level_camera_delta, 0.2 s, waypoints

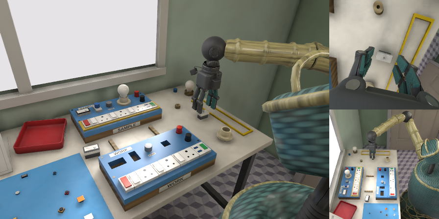R 185 450 789, 0 100 0, 85 0 53, 61. Camera 509, 3 52 85, 100 -5 0

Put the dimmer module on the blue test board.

R500514500
